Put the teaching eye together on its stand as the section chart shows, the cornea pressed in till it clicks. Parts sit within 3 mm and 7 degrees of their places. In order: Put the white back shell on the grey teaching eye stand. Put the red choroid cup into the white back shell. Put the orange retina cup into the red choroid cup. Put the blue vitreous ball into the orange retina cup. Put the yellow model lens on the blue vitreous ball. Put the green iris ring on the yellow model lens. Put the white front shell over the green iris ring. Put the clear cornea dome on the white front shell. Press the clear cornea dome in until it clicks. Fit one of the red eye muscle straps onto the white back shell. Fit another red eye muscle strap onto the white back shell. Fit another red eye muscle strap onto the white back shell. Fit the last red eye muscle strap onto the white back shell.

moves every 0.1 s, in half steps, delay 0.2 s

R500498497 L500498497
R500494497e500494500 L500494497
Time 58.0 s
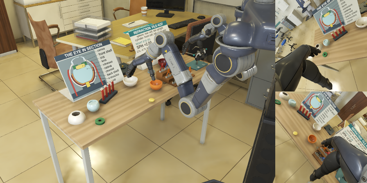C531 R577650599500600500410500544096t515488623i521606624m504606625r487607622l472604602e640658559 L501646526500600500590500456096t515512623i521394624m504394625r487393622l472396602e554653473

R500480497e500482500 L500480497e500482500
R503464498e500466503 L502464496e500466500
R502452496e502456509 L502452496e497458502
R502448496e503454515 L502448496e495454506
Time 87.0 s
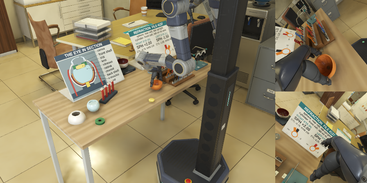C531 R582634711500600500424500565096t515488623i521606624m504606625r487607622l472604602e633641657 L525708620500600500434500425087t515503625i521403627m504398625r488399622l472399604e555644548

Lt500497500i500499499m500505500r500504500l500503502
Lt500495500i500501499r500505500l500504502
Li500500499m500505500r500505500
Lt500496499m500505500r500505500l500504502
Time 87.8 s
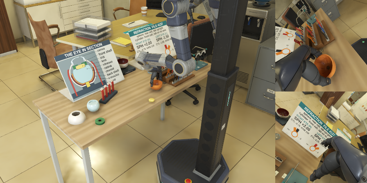C531 R582634711500600500424500565096t515488623i521606624m504606625r487607622l472604602e633641657 L525708620500600500434500425080t516500624i521404627m504407625r488408621l472407608e555644547

Lt500483500i500502500m500502500
Li500503501m500506500
Lt500486500m500508500
Lt500487500m500509500r500501500l500501500
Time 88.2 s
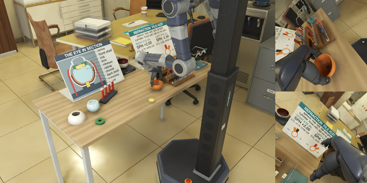C531 R582634711500600500424500565096t515488623i521606624m504606625r487607622l472604602e633641657 L525708620500600500434500425077t515496624i521403627m504404625r488407621l472405607e555644547

Li500503501
hold
hold
L498482501
L492464509500498500500
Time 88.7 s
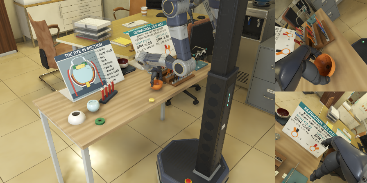C531 R582634711500600500424500565096t515488623i521606624m504606625r487607622l472604602e633641657 L525708620500600500434500425077t515496624i521403627m504405625r488407621l472406607e555644547

L479458525500488500500
L467458539500476500500
L456464552500468500500
L451472558500466500500
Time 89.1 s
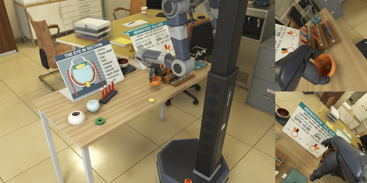C531 R582634711500600500424500565096t515488623i521606624m504606625r487607622l472604602e633641657 L520700625500600500442500419077t515496624i521403627m504405625r488407621l472406607e553645550

L449478562500466500500
L449480562500466500500
L449482562501466502500
L449482562501464502500
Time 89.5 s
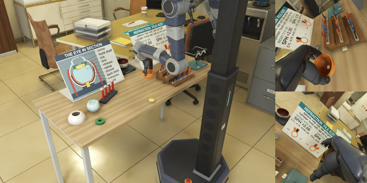C531 R582634711500600500424500565096t515488623i521606624m504606625r487607622l472604602e633641657 L511695638500600499462499408077t515496624i521403627m504405625r488407621l472406607e547646556

L449482562503464500500
L447482563503466500500
L446484562500466500500
L448482561500466500500
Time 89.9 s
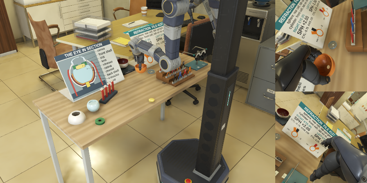C531 R582634711500600500424500565096t515488623i521606624m504606625r487607622l472604602e633642657 L497691654500600500491500400077t515496624i521403627m504405625r488407621l472406607e537646567

L449482562501466502500
L449482562501464502500
L449482562501464502500
L446482562501466502500
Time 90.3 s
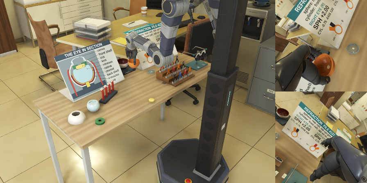C531 R582634711500600500424500565096t515488623i521606624m504606625r487607622l472604602e633642657 L486688668501600499518499402077t515496624i521403627m504405625r488407621l472406607e529644578

L446486562501466502500
L448490561501466502500
L449498559500466500500
L456510555500468500500
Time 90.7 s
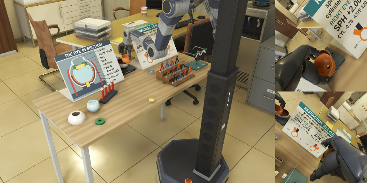C531 R582634711500600500424500565096t515488623i521606624m504606625r487607622l472604602e633642657 L473685683500600500543500410077t515496624i521403627m504405625r488407621l472406607e522637591

L469526535501482502500
L485534516501494502500
L494524502
hold
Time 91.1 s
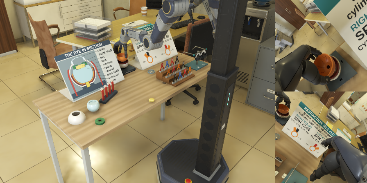C531 R582634711500600500424500565096t515488623i521606624m504606625r487607622l472604602e633642657 L466690692501600499556499417077t515496624i521403627m504405625r488407621l472406607e517630602

hold
L502500496
hold
L500506497501500502500
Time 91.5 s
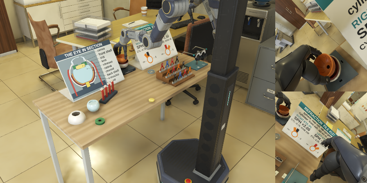C531 R582634711500600500424500565096t515488623i521606624m504606625r487607622l472604602e633642657 L466691692500600500556500417077t515496624i521403627m504405625r488407621l472406607e517630602

L502512496501500504500
L504516495
L502514496500500503500
L500512497
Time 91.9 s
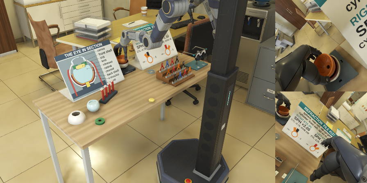C531 R582634711500600500424500565096t515488623i521606624m504606625r487607622l472604602e633642657 L466694692499600500556501417077t515496624i521403627m504405625r488407621l472406607e518630601

L500512497
L500512497501500502500
L500510497
L502506496
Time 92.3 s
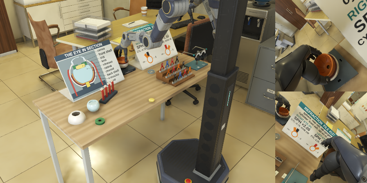C531 R582634711500600500424500565096t515488623i521606624m504606625r487607622l472604602e633642657 L466697692497600500556501417077t515496624i521403627m504405625r488407621l472406607e518630602

hold
hold
L500498497
Lt499491500i500502500m501507500l500501501
Lt500497500i500501500m500502500l500500501
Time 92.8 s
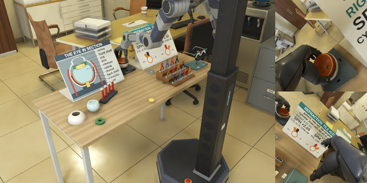C531 R582634711500600500424500565096t515488623i521606624m504606625r487607622l472604602e633642657 L466698692497600500556502417077t515496624i521403627m504405625r488407621l472406607e518630602

Lt500501500i500499500m500499500r500499500l500499500
Lt500502500i500498500m500498500r500497500l500498499
Lt500503500i500497499m500497500r500496500l500496498
Lt500504500i500497499m500496500r500496500l500495498
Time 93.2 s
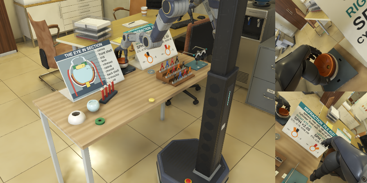C531 R582634711500600500424500565096t515488623i521606624m504606625r487607622l472604602e633642657 L466698692497600500556502417080t515497624i521402626m504403625r488407622l472407608e518630602

Lt500506500i500497499m500498500r500495500l500494497
Lt500506500l499492496
Li500498499l500496498
Lt500502500i500499499
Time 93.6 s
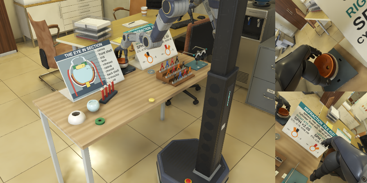C531 R582634711500600500424500565096t515488623i521606624m504606625r487607622l472604602e633642657 L466698692497600500556502417088t515503624i521402626m504400625r488401622l473403606e518630602

hold
Li501497498
L500496497i501495498
L502480496i501494497
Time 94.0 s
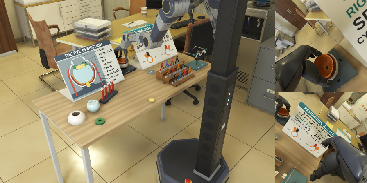C531 R582634711500600500424500565096t515488623i521606624m504606625r487607622l472604602e633642657 L466698692497600500556502417089t515506624i521404627m504400625r488400622l473400605e518630602

L504462492i500495497
L513452478500494500500i500496498
L526452458500488500500i500500499l499500500
L541462435500484500500
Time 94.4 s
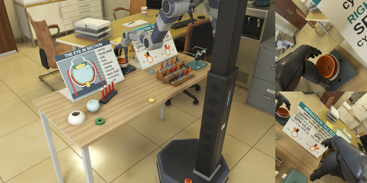C531 R582634711500600500424500565096t515488623i521606624m504606625r487607622l472604602e633642657 L468691690497600500558502418091t515506624i521400625m504400625r488400622l473400605e520633599

L548476417500480500500
L536488404499478498500
L517496398500478497500
L494502398500478497500l500498499
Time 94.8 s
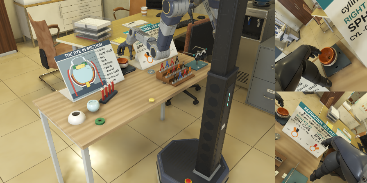C531 R582634711500600500424500565096t515488623i521606624m504606625r487607622l472604602e633642657 L476685673497600500569502427091t515506624i521400625m504400625r488400622l472402605e530642583

L477504398499478498500
L465506402500478500500
L459508404500478500500
L457508405499478498500
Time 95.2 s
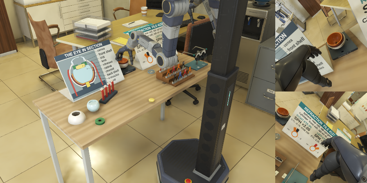C531 R582634711500600500424500565096t515488623i521606624m504606625r487607622l472604602e633642657 L472686651498600501580502440091t515506624i521400625m504400625r488400622l472400605e537646570

L456508406499478498500
L455508404500478500500
L455508404500480500500
L454508407500480500500
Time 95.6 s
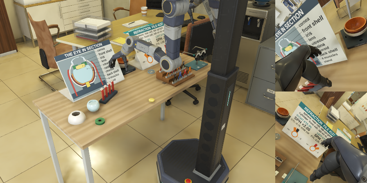C531 R582634711500600500424500565096t515488623i521606624m504606625r487607622l472604602e633642657 L464688633498600500588501452091t515506624i521400625m504400625r488400622l472400605e540647564

L454508407500478500500
L456508406500478500500
L456508406500478500500
L457508408500478500500
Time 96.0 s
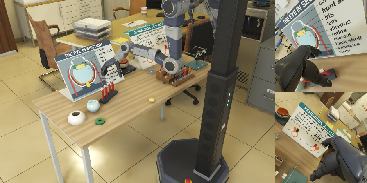C531 R582634711500600500424500565096t515488623i521606624m504606625r487607622l472604602e633642657 L452690610499600500595501469091t515506624i521400625m504400625r488400622l472400605e544647561

L454508407499478498500
L454508407500478500500
L454508407500480500500
L456510406500480500500
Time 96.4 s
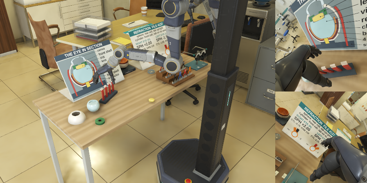C531 R582634711500600500424500565096t515488623i521606624m504606625r487607622l472604602e633642657 L442692590500600500599501486091t515506624i521400625m504400625r488400622l472400605e543647563

L456510410500478500500
L461514417498480501500
L467518428498484501500
L478528449500488500500
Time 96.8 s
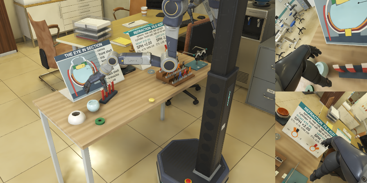C531 R582634711500600500424500565096t515488623i521606624m504606625r487607622l472604602e633642657 L432695570500600500600500501091t515506624i521400625m504400625r488400622l472400605e536646567

L488532469
L495522486498498501500
hold
hold
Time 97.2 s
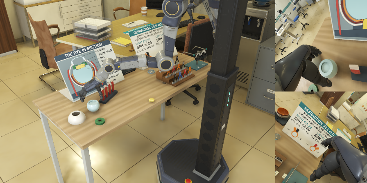C531 R582634711500600500424500565096t515488623i521606624m504606625r487607622l472604602e633642657 L429700563500600501600500506091t515506624i521400625m504400625r488400622l472400605e533646568

hold
hold
hold
hold
L503498500
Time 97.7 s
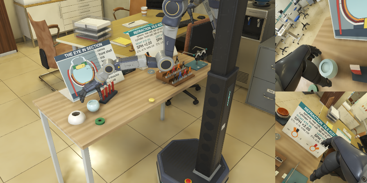C531 R582634711500600500424500565096t515488623i521606624m504606625r487607622l472604602e633642657 L429701563500600500600500507091t515506624i521400625m504400625r488400622l472400605e532646568

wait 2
L502500499
L504500505t500501500i500499500m500499500r500499500
L517496530500506500500
L531490559500514500500
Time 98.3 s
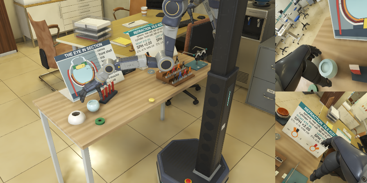C531 R582634711500600500424500565096t515488623i521606624m504606625r487607622l472604602e633642657 L429701563500600500600500507091t515506624i521400625m504400625r488400622l472400605e533646568

L541486579500520500500
L547486587500522500500
L549488590498522501500
L546488590498520501500
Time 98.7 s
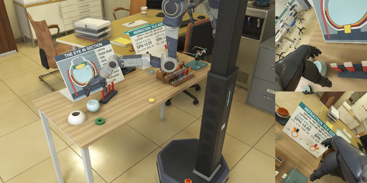C531 R582634711500600500424500565096t515488623i521606624m504606625r487607622l472604602e633642657 L436698577500600500600500495093t515507624i521399625m504399625r488399622l472400605e538646566

L546488590500520500500
L546486590500522500500
L546486590500522500500
L546488590500522500500
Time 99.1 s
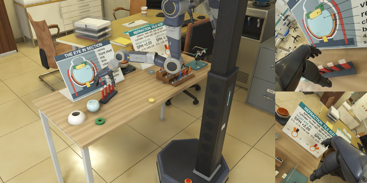C531 R582634711500600500424500565096t515488623i521606624m504606625r487607622l472604602e633642657 L447695600498600498597501477093t515507624i521399625m504399625r488399622l472400605e545647561

L546488590500522500500
L545486588500520500500
L545486588500520500500
L546486590500522500500
